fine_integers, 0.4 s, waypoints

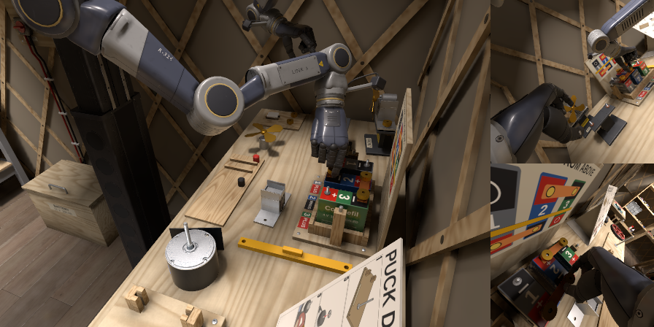R 519 -1 132, 0 0 -100, 25 -97 0, 10, tips 14 29 124, 16 63 125, 6 45 63, -10 42 56, -22 42 51. L 364 347 259, 48 -21 -85, -78 34 -52, 31, tips 15 -15 125, 15 -78 125, 6 -43 74, -10 -41 66, -22 -39 59. Base. Camera 579 -625 574, -34 75 -57, 92 38 -5
51946,-60,13206,-31128,-3976,-84,992,1412,2938,12434,1606,6348,12475,622,4510,6253,-974,4224,5621,-2194,4184,5104,36428,34720,25950,-15112,23191,-6517,3060,1517,-1511,12456,1499,-7818,12548,611,-4326,7416,-985,-4059,6566,-2161,-3870,5941,0,0,0

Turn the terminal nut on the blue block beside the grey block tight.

52002,-249,13243,-31362,-1490,-71,0,1653,4326,12038,1708,5538,12174,623,4488,6278,-1025,4278,5567,-2162,4187,5096,36433,34662,25987,-15096,23188,-6512,3035,1513,-1460,12457,1496,-7798,12546,612,-4378,7358,-989,-4069,6492,-2127,-3876,5862,11,10,4
